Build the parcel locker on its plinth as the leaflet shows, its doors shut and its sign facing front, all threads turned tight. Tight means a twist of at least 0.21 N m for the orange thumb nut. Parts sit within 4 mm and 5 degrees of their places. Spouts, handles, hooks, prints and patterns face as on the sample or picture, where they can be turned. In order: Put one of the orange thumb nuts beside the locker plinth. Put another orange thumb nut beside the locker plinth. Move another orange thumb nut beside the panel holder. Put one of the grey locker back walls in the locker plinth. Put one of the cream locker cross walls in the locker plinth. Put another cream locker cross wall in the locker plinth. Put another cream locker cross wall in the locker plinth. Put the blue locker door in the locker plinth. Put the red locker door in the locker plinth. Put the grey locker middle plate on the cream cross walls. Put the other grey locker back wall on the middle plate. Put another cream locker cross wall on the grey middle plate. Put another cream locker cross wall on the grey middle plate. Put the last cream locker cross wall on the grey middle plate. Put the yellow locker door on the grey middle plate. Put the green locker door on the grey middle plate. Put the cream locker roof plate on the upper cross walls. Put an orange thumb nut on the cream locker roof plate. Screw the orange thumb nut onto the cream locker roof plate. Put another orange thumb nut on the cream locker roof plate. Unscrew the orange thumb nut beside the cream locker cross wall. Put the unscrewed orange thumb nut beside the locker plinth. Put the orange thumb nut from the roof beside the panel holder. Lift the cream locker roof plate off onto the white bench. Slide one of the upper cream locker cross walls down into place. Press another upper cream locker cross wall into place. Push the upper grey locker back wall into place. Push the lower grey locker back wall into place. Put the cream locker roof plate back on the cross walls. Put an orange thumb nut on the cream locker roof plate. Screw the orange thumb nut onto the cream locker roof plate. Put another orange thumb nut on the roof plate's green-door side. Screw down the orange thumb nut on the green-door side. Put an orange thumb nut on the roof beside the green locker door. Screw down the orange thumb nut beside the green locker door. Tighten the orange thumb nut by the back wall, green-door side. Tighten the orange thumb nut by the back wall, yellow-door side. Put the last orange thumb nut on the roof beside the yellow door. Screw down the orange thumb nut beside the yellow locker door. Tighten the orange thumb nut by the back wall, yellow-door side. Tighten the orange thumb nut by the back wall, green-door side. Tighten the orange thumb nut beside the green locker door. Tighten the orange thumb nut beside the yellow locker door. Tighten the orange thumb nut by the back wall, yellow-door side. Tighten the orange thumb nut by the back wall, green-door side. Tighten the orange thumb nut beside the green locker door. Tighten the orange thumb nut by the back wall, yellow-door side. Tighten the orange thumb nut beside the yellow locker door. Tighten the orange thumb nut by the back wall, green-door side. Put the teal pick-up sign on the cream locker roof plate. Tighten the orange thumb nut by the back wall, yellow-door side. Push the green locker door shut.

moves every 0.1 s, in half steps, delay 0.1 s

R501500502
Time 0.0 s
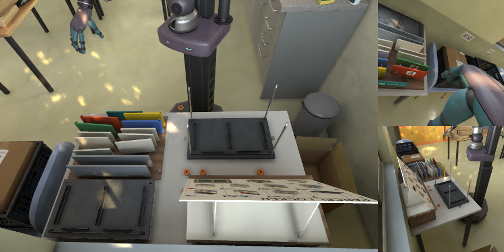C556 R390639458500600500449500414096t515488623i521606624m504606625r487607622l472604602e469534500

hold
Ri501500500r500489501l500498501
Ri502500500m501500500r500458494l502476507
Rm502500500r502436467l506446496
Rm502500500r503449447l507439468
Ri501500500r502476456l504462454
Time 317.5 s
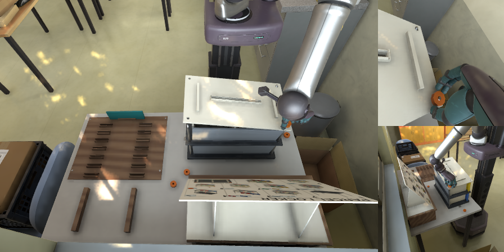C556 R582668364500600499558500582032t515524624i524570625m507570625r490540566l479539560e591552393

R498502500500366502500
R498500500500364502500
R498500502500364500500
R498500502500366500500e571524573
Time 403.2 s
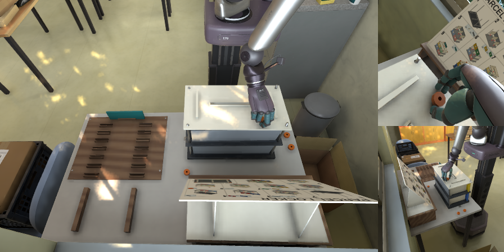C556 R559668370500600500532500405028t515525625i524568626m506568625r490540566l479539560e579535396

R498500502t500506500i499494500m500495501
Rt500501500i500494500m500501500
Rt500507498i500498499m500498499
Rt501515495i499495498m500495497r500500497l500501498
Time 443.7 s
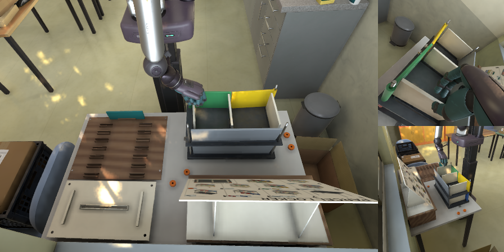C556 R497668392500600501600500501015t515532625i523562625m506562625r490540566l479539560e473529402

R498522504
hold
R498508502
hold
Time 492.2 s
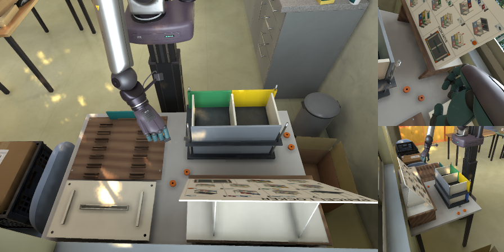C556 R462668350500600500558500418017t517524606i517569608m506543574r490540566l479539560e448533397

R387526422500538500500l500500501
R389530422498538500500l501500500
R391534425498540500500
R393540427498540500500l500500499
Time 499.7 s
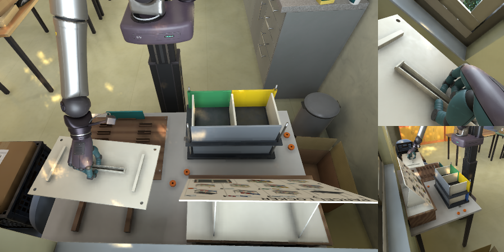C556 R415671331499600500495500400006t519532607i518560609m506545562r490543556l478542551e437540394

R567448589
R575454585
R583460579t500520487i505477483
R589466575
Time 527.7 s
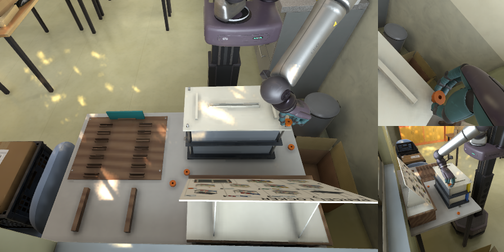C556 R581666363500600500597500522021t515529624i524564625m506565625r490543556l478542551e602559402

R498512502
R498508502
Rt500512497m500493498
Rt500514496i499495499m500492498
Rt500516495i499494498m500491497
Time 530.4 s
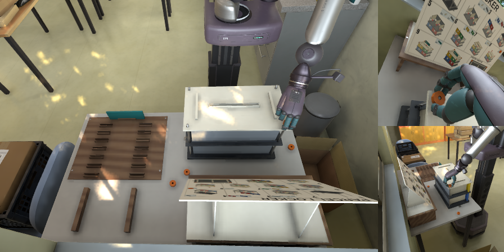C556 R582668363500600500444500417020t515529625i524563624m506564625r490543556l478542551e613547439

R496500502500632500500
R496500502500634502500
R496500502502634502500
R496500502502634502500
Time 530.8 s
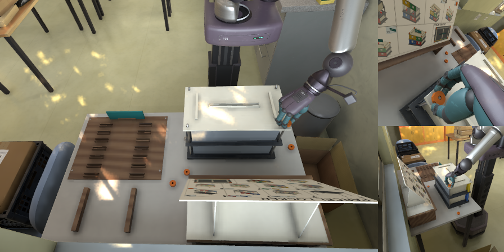C556 R582668363500600499402500480020t515529625i524563624m506564625r490543556l478542551e616554435

R496500502502632500500
R496500502502632500500
R496500502502632500500
R496500502502632500500
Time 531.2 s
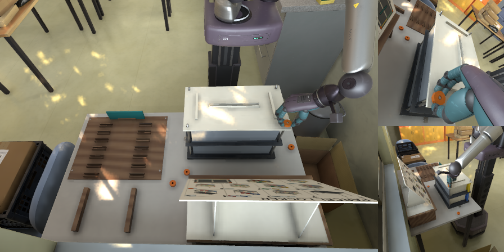C556 R581668363500600499416500554020t514529624i524563624m506564625r490543556l478542551e613561420

R496500502502632500500
R498500502502626500500
R498500502502590500500
Re482506472
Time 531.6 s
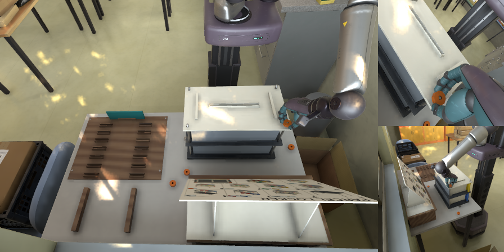C556 R581668363500600500471500596020t514529624i524563624m506564625r490543556l478542551e606562406

R498500504500516498500
hold
hold
R498500502500500500500
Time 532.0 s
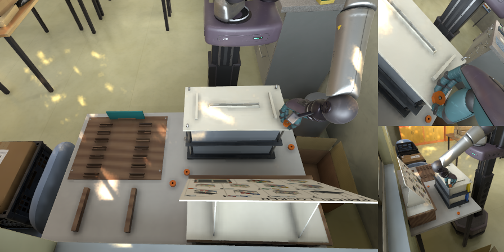C556 R581668363500600500478500598020t514529624i524563624m506564625r490543556l478542551e605562405

Rt503520494
hold
Rt502510497i499498499m500495498
R498500504500498500500t499500500i500499500m500499500
R498500504500496500500t499498500i500502500m500502500
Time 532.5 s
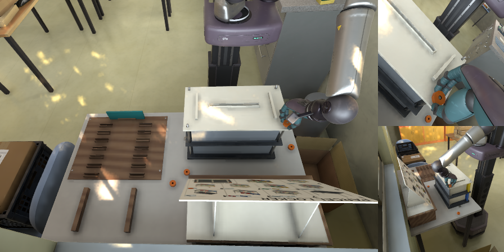C556 R581668363500600500478500598021t515529624i524564624m506565625r490543556l478542551e605563405

R498500502500492500500t499496500i500504500m500504500
R498500502498468500500t500495500i500507500m500506500r500499502l500499501
R498500502498428500500i500504501r500497503l501498505
R498498502498392500500t501498500i500502501m500502500r500498506l500499504e543498569
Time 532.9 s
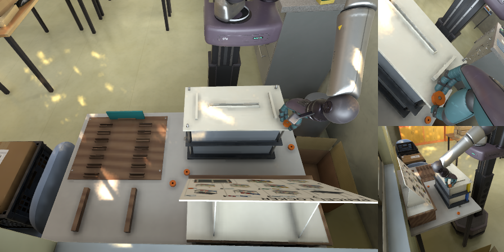C556 R581668363500600500473500596029t514524625i524567624m506568625r490543556l478542551e605563405

R498498502500372500500t501500500r500499504l501498504
R498498502500366500500i499501500l501499504
R498496500500364502500r500500502l501499504
R498496500500364502500r500500502
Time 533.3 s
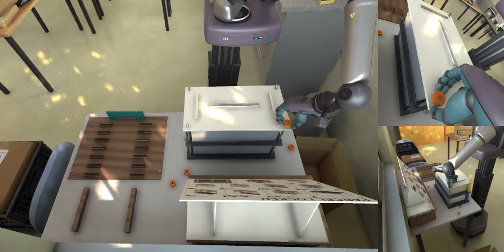C556 R581668363501600500414501551033t515523625i524570625m506570625r490540562l479539557e614560422

R498496502500364502500r500500502
R498498502500364500500r500500502l500500501
R498498502498364500500r500500502
R498498502498364500500r500500502
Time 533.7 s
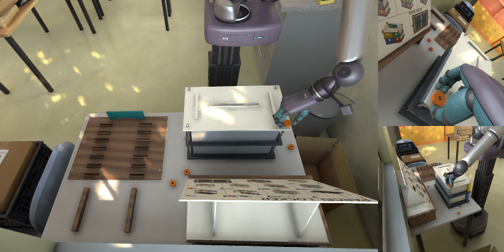C556 R581668363500600501403501475033t515523625i523570625m506570625r490540564l479539559e615553436

R498498502498364500500
R500498502498364500500
R500498502498362500500
R500498504498364500500
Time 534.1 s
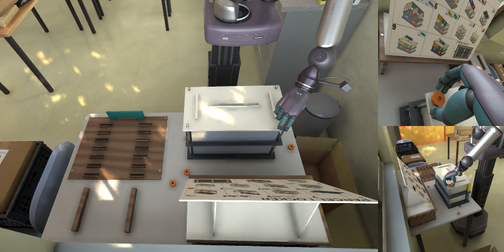C556 R581668363500600500449500414033t515523625i523570625m506570625r490540566l479539559e612546437

R498498504500364500500e471492420
R498498506500364498500
R498498504500364498500e468518395
R498498506502364496500e466530393
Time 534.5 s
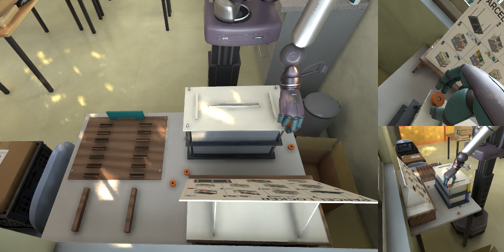C556 R581668363499600500516500401033t515523625i523570625m506570625r490540566l479539559e609545427

R498498504502364498500
R496498506502364498500e466542407
R494498504502364498500
R494498504502364498500e479552434
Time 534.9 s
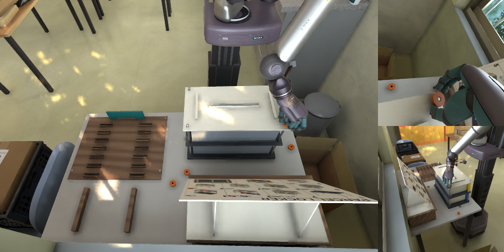C556 R582668363499600499587501450033t515523625i523570625m506570625r490540566l479539559e602552408

R494498504502364498500
R494498502502364498500e497556462
R494498502502366500500
R494498502502366500500
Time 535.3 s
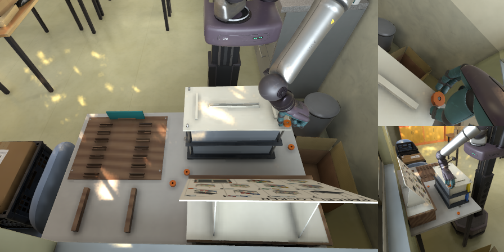C556 R582668363500600499596500527033t515523625i523570625m506570625r490540566l479539559e601561401

R494498502500366500500
R496498502500366500500e524548508
R498500502502366500500
R498500502502366500500
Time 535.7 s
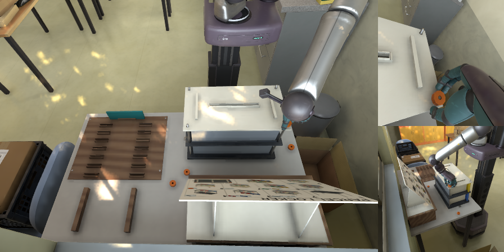C556 R581668363500600499549500587033t515523625i523570625m506570625r490540566l479539559e605568402

R498498502500366500500
R498498502500366500500
R498498502500366500500
R498498502500388502500
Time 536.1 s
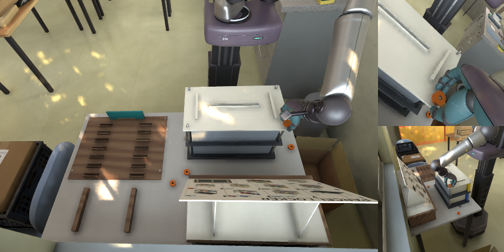C556 R581668363500600500473500596033t515523625i523570625m506570625r490540566l479539559e612571412

R498498502500430502500
Re514508524
R496500500500492500500
hold
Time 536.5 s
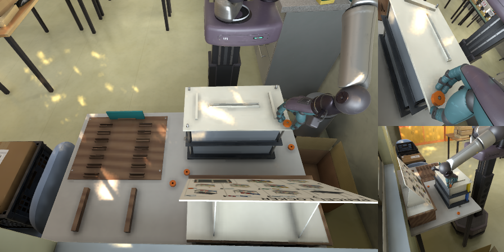C556 R581668363500600500438500578033t515523625i523570625m506570625r490540566l479539559e615572418

R500498502
hold
hold
R500498504
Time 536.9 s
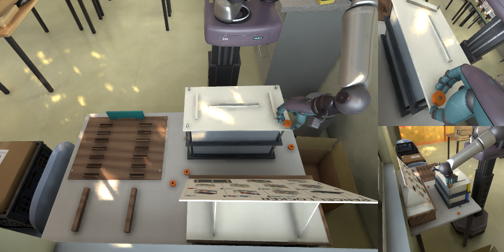C556 R582668363500600500437500578033t515523625i523570625m506570625r490540566l479539559e615572418

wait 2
R498498504500502500500t500506500i500495500m500495500
R498498504500504500500
R498498504500510500500t500506500i500495500m500495500
R498500502500520500500i500495500m500495500
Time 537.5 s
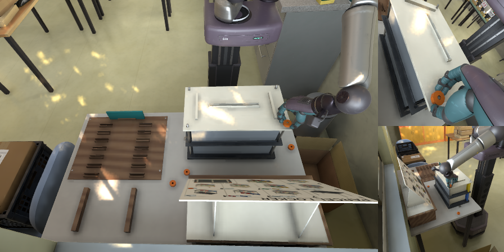C556 R582668364500600500439500579024t515527625i523566625m506566625r490540566l479539559e615571418

R498500502500558500500t500500499i500495500m500495500
R498500502498598500500i500500499m500495500
R496500502498628500500t501507498i500498499m500499499
R498498500500638498500t502516497i499495499m500497498r500500498l500501498
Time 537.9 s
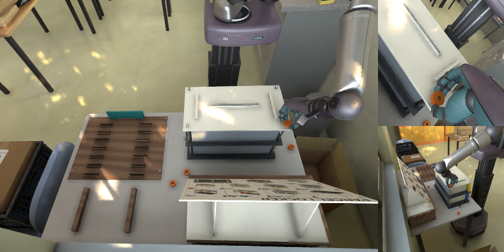C556 R582668364499600500480500598022t514526624i524564625m506562626r490540566l479539559e611571410

R496498502500642498500t503522494i499491498m500494496r500500497l501500497e455476443
R498498504500644498500t504521494i499491497m500492496l501501497
R498498504500646498500i499490497m500491496r500500497l501501497
R498498504500646498500t505520494r500500497e474460486
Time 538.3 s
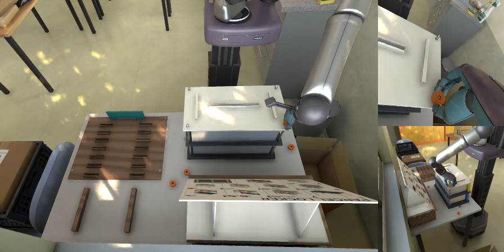C556 R582668363500600499559501581019t513529624i524563625m507563625r490540563l479540556e604566401

R498496504500644498500m499492497l500500498
R498498504500644500500t506520494r500500497l500500498
R498498506500644500500e498450526
R498498506500644498500r500501497l500501498
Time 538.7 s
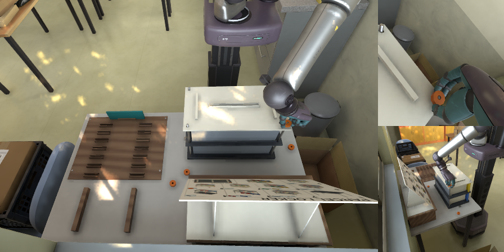C556 R582668363499600500599501511019t514528624i524563625m506562625r490540559l479540554e601558402

R498498506500644498500e517450556
R500498506500644500500
R500498506500644500500i498491497r500501498l500501498e533454591
R500498506500644500500
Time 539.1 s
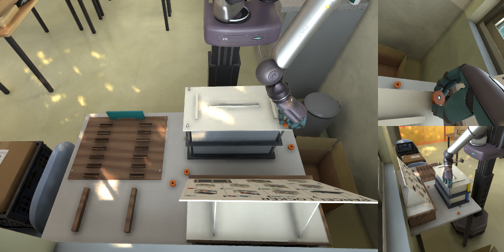C556 R581668363500600500575500434019t514528624i524563625m506562625r490541557l478541552e604550412

R500498504498646500500e538466613
R500498504498646500500t506521494r499502499
R500498504498646500500
R500498504500644500500
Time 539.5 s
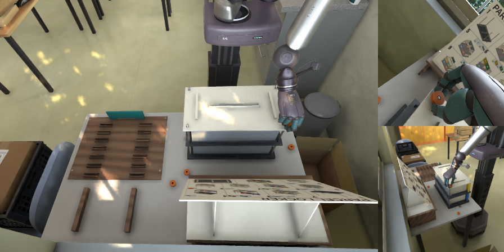C556 R581668363500600500501500400019t514528625i524563625m506561625r490543556l478542550e609545430

R502498504500644500500
R502498504500644500500e535542559
R504498504500646500500m500495498
R502498502500644500500
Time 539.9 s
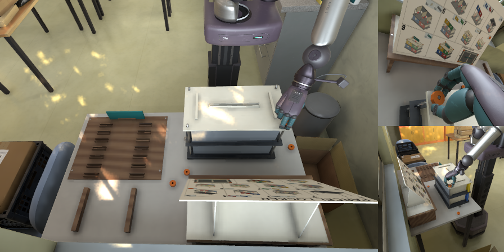C556 R581668364500600500427500432019t515528625i524563625m506562625r489543556l478542550e615550440

R502498502500644500500
R502498500500644500500
R500498500502644500500
R500498500502644500500
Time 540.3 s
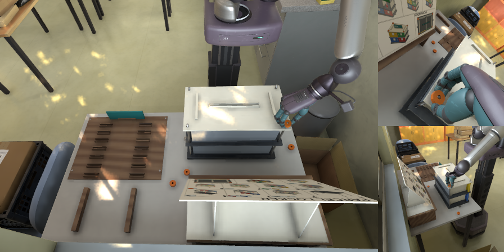C556 R582668364501600499400501509019t515529625i524564625m506562625r489543556l478542550e617559431

R498498500502644500500
R498498500502644500500
R496498500502644500500
R496498500502636500500
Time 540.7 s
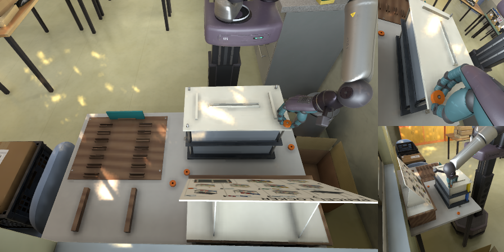C556 R582668364500600499439501579019t515529625i524564625m506562625r489543556l478542550e611563413

R496498502502598498500
R496498502502554498500t504519494i498489496m500493497
hold
hold
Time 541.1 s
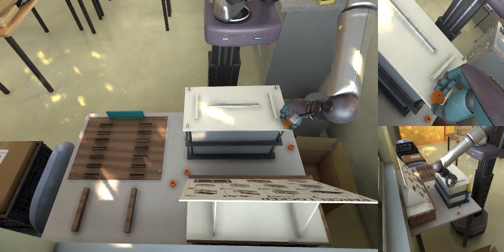C556 R582668363500600500478500598019t515529625i524564625m506562625r489543556l478542550e606563405

hold
Rt503515496i499491498m500495498
R496498504500498500500t501505499i500497499m500498499
R496498504500494500500t500499500i500501500m500501500
R496498504500484500500t500497500i500503500m500503500
R496498502500448500500t500496500i500505500m500505500
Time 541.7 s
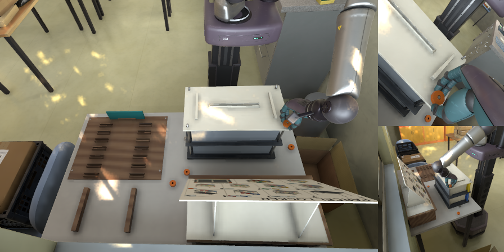C556 R582668364500600500477500597022t515527625i524565625m506563625r489543556l478542550e606563406

R498498502500410500500t500495499i500506500m500508500r500498504l500498504e539508557
R500498504500380500500i500503500m500505500l500499503
R500498504500368502500t500499500r500498507l501498506
R500498504500364502500r500499504l501499502
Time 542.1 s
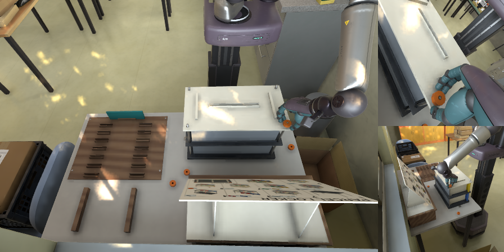C556 R582668363501600500440500580033t515522624i524570625m506570625r490542559l478540553e610563413

R498498502500364500500l500500502
R498498502500364500500r500500502l500500502
R498498502500364500500
R500498502498364502500r500500502
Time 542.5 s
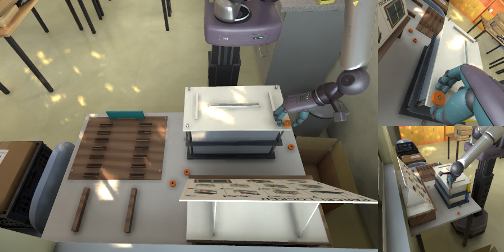C556 R581668363501600501400501505033t515523625i524570625m506570625r490541563l478540557e616557433

R500498502498364500500r500500502l501500502
R500498504498364500500
R498498504498364500500
R498498504498364500500
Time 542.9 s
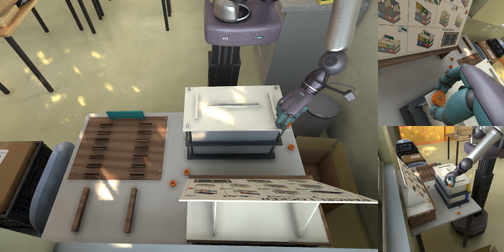C556 R582668363500600501420501440033t515523625i524570625m506570625r490541565l479539559e615551440

R498498502498364500500
R500498504500364500500e465478423
R500498504500364498500
R500500506500364498500e466510397
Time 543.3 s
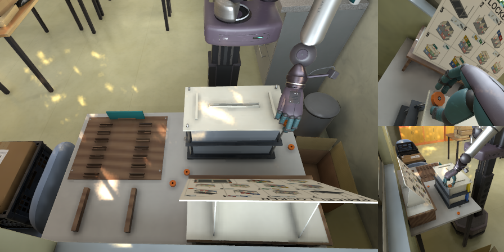C556 R581668363499600500496500400033t515523625i524570625m506570625r490541566l479540559e609544429

R500500506500364498500
R498500506502364498500e466532397
R498498506502364498500
R494498506502364498500e469544415
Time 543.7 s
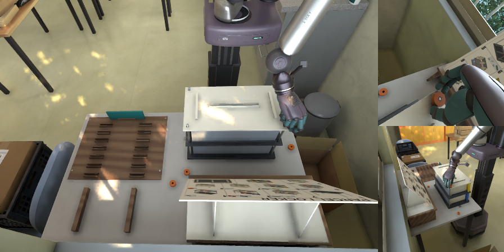C556 R582668363499600499568500427033t515523625i524570625m506570625r490541566l479540559e603548413

R494498506502364498500
R494498504502364498500e485552442
R494498502502364498500
R494500502502364500500
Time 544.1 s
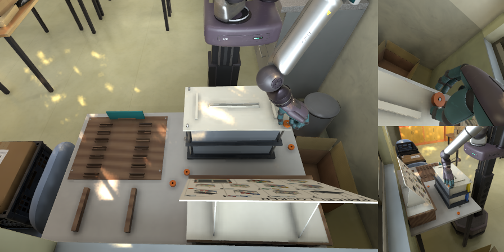C556 R582668364499600499599501487033t515523625i524570625m506570625r490541566l479540559e600554404

R494500502502364500500e506552480
R496498502502366500500
R496498502502366500500
R498498502502366500500
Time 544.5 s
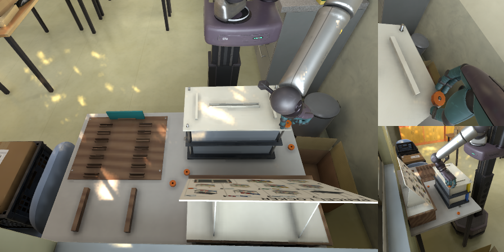C556 R582668364500600500573500569033t515523625i524570625m506570625r490541566l479540559e602564400

R496498502500366500500e537540531
R498498502500366500500
R498498502500366500500
R500500502500366500500
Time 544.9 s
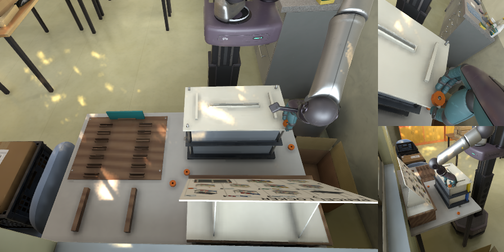C556 R582668364500600500503500600033t515523625i524570625m506570625r490541566l479540559e609569407

R498498500500372500500
R498498502500408500500
hold
R498500502500484502500
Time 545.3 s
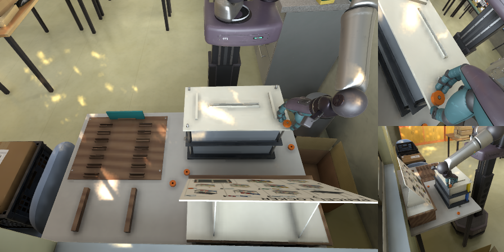C556 R582668364501600500440500580033t515523625i524570625m506570625r490541566l479540559e614570417

hold
hold
hold
hold
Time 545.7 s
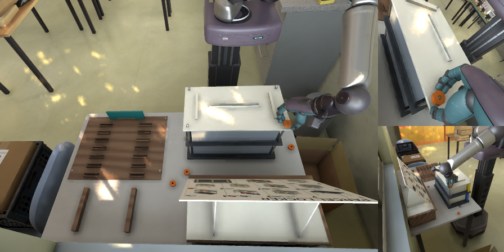C556 R582668363500600500437500578033t515523625i524570625m506570625r490541566l479540559e615570417

hold
R496500502
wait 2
R498498504500502498500t500506500i500495500m500495500
R498498504500504500500
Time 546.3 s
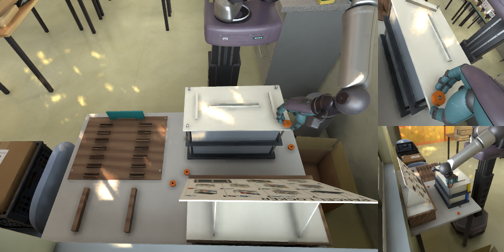C556 R582668363500600500438500578032t515523625i524570625m506570625r490541566l479540559e615570417

R498498502500510500500t500506500i500495500
R498498502500520500500t500501500i500495500m500495500
R496500502500558500500i500495500
R496500502498598500500i499500500m500498500
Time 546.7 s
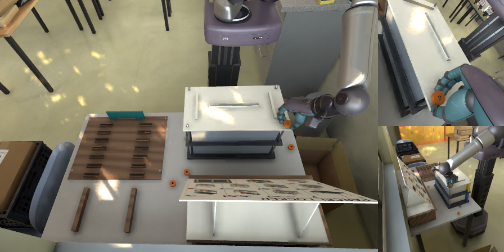C556 R582668364500600500444499583023t514526625i524564626m506564625r490541566l479540559e613570415

R498500502498628500500t501510498i499498499m500499499
R498498502500638498500t502518495i499495498m500496498r500500497l500500498e453486435
R498498502500642498500t504522493i499491497m500493497
R498496504500644498500r500500497l501500497
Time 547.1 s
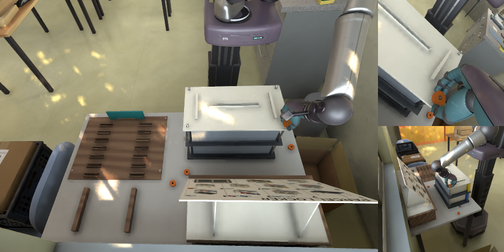C556 R582669363499600499501501600021t513528625i524564625m506564625r490541565l479540559e608569406

R498496504500644498500t505520494i499491497m500492497r500500497
R498496504500644498500l501501498e474460486
R498496504500644498500r500500497l500500498
R498498504500644500500l500500498
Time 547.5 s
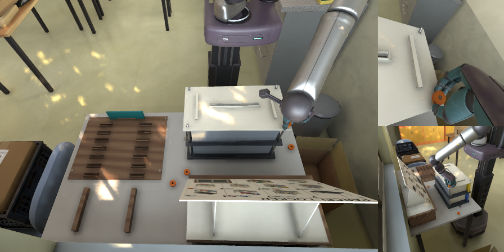C556 R582669363500600500581500559020t513529624i524563625m507563625r490541561l479540555e601562400

R498498504500644500500r500501497l500500498
R498498504500644500500e505448540
R498498504500644500500t506520494m499492497r500501497l500501498
R498496504498644500500e523452570
